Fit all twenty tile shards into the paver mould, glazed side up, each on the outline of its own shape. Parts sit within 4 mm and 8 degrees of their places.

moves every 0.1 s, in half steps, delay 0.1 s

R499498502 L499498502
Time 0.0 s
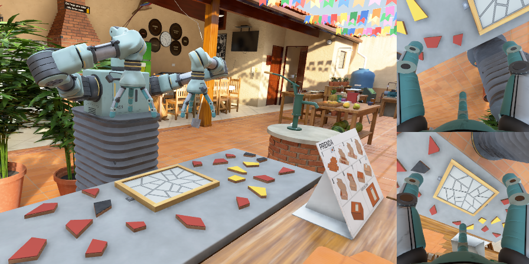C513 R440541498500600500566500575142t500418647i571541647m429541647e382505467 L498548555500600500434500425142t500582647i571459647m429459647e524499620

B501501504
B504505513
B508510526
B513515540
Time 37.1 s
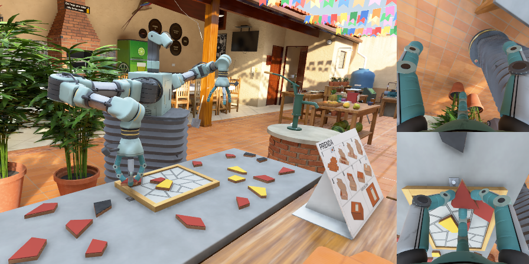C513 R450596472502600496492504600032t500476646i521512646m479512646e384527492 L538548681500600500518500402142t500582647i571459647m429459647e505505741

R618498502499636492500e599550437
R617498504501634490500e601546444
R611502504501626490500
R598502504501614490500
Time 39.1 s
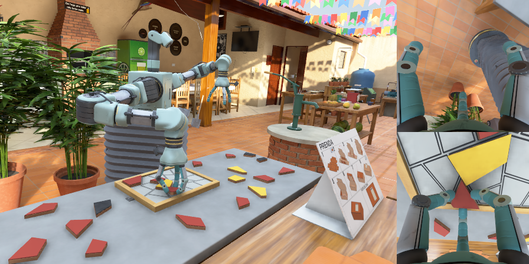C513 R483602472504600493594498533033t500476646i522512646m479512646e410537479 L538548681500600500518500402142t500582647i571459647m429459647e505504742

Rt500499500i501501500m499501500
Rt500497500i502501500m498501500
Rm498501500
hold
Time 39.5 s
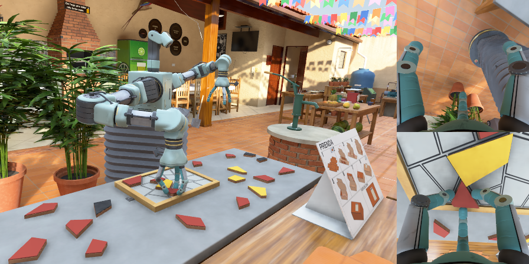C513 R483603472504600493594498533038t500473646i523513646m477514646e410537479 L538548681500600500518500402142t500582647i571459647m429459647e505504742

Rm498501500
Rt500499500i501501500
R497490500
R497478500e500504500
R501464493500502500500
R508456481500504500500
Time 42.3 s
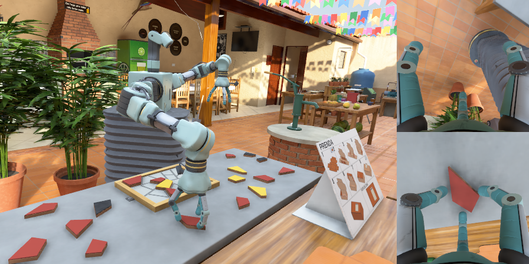C513 R500606431499600500600501506063t500461646i534520647m466520647e447530473 L538548681500600500518500402142t500582647i571459647m429459647e505504742

Rt500505500i496497500m504498500
Rt500504500i496497500m504498500
Rt500504500i496497500m504498500
Rt500505500i499499500m504498500
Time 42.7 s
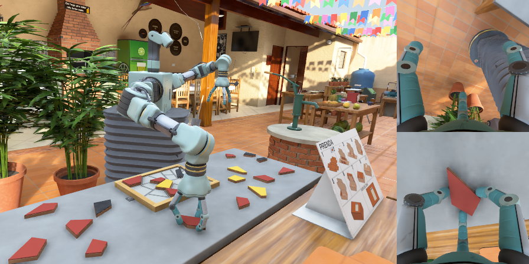C513 R500607431500600500600500505053t500466646i530517647m470517647e446530473 L538548681500600500518500402142t500582647i571459647m429459647e505504742

Rt500502499i497499499m503499499
Rt500504499i492496498m507496498
R497488503t500504498i491495497
R497474503t500505499i491494497m507496498
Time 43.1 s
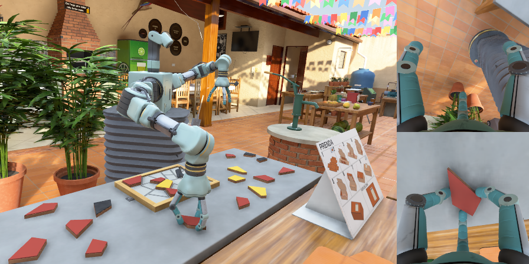C513 R500607431500600500600500505050t500468646i529517647m471516646e446530473 L538548681500600500518500402142t500582647i571459647m429459647e505504742

R498460506500492500500m507498498
R497450513500480500500
R493448530500456500500i492495498
R489448548500426500500
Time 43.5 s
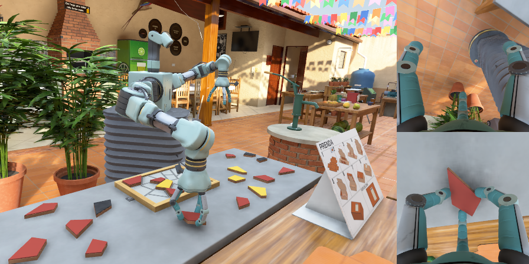C513 R499602432500600500599500511049t500468646i529516646m472515646e443529473 L538548681500600500518500402142t500582647i571459647m429459647e504504742

R485460565500400500500
R483474577500380500500
R480486583500370500500e446516502 Le503498497
R481492586500366500500e449518505
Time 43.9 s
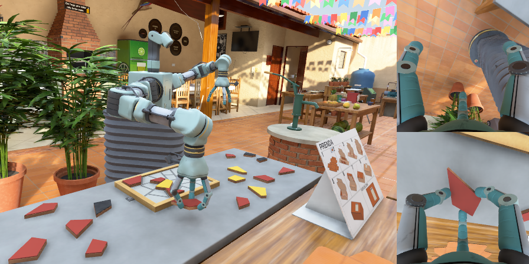C513 R497596442500600499579501562049t500468646i529516647m472516646e433530473 L538548681500600500518500402142t500582647i571459647m429459647e504504742

R482496587500364500500
R481496588500364500500
R479498587502364501500
R479496587502364501500
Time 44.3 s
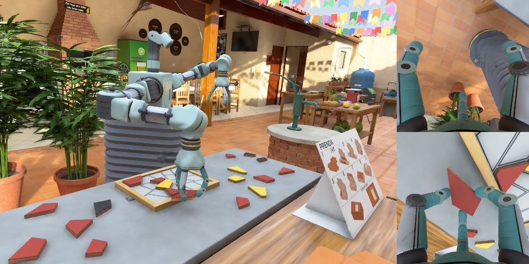C513 R495596455500600499514501599049t500468646i529516647m472516646e426532474 L538548681500600500518500402142t500582647i571459647m429459647e504504742

R481496586502364501500e475506505
R481496586501364498500e476502504
R481496586501364498500e481502505
R481496586500364500500e485496503
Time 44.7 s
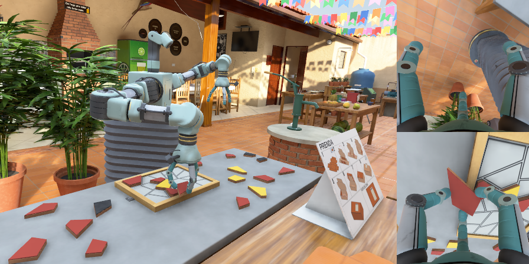C513 R492596469500600500442500581049t500468646i529516647m472516646e421533475 L538548681500600500518500402142t500582647i571459647m429459647e504504741

R481496586500364500500m507499498e490496502
R481498586500364500500
R481498586502366501500
R479498587502366501500
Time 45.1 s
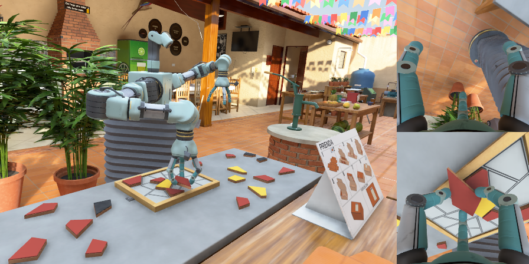C513 R489596483500600500402501518049t500468646i530516647m472516646e419531476 L538548681500600500518500402142t500582647i571459647m429459647e505504742

R482500584502370501500
R483502577500378500500e511496499
R485504565500398500500
R489506548501424498500
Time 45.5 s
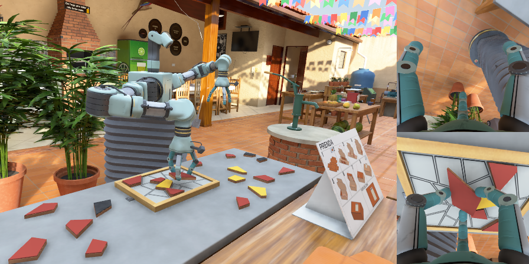C513 R487597496500600500414500449049t500468646i530516647m472516646e420530475 L538548681500600500518500402142t500582647i571459647m429459647e505504742

R493506530503452500500
hold
R496500507500490500500
hold
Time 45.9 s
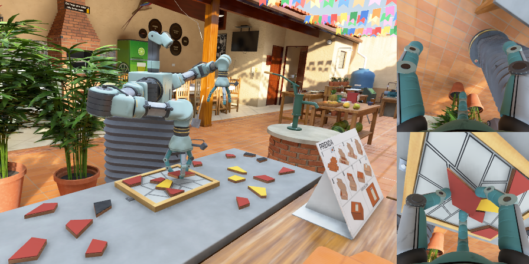C513 R486598501500600501431500428049t500468646i530516647m472516646e421530475 L538548681500600500518500402142t500582647i571459647m429459647e504504741

hold
hold
R500506500500502500500i491496498m505499499
R502514501500504497500t500504499i492496498m504499499
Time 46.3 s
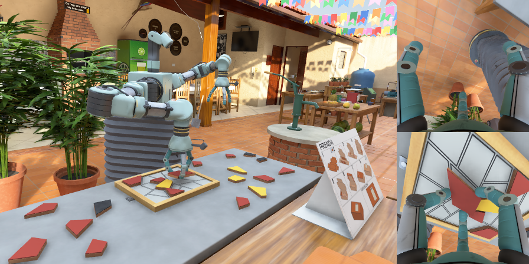C513 R486598501500600500432500427049t500468646i530516647m472516646e421530475 L538548681500600500518500402142t500582647i571459647m429459647e504504741

R502522501t500503499i493497498
R500526503m504500499
R499522502500502500500
R497516500t500502500i495497499m503500500
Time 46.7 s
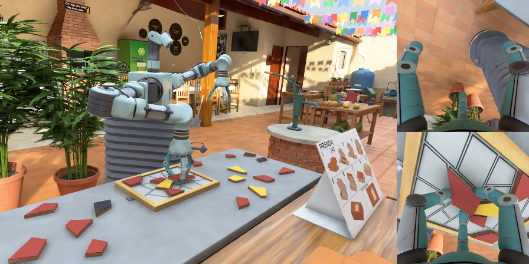C513 R486602501501600500430501428050t500468646i529517647m472517646e421530475 L538548681500600500518500402142t500582647i571459647m429459647e504504741

Rt500501500i498499500m501500500
R499502502t500499500i501500500m499500500
Rt500498500i502501500m498501500
Rt500496500i503502500m497502500
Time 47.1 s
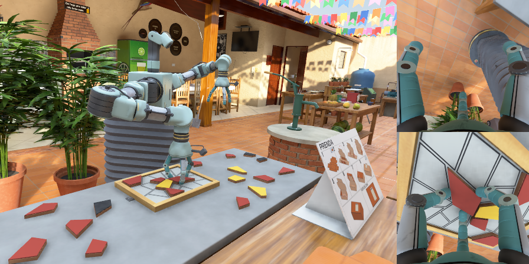C513 R486604501501600500430501429052t500467647i531518647m470517647e422530475 L538548681500600500518500402142t500582647i571459647m429459647e504504741

Rt500496500i503502500
hold
hold
R499494502
R497484500
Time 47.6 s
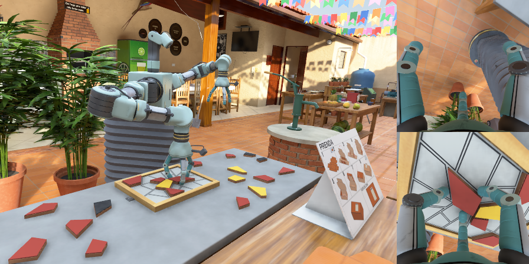C513 R486604501501600500430501429059t500463647i533519647m468519647e422530475 L538548681500600500518500402142t500582647i571459647m429459647e504504741

R500472503
R509458511500494500500i499500500
R524454525500486500500t500503500i495497499m503498500
R550462552500470500500t500503499i495497498m504497499
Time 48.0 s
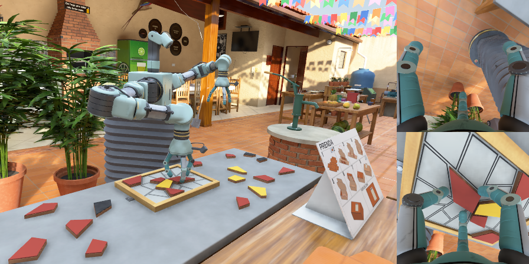C513 R487599502501600500431501428059t500463647i533519647m468519647e423530475 L538548681500600500518500402142t500582647i571459647m429459647e504504741

R576474577500458500500t500503500i497498499m503498500
R595486598499446502500t500503499i496498499m504498499
R606494610499440502500t500501501i500500501m500500501
R611496616500436500500t500502500i497498500m504498499e694490524 Le501498498
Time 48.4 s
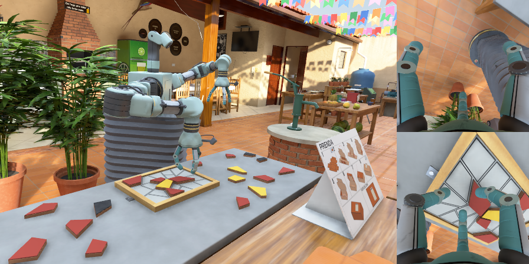C513 R499596513500600500450500413050t500467646i528517646m472516646e446529473 L538548681500600500518500402142t500582647i571459647m429459647e505504741

R611496619500434500500t500499501i501500501m499501501
R610496621500434497500m499501500
R606496623500434497500t500499500
R605498624501436498500
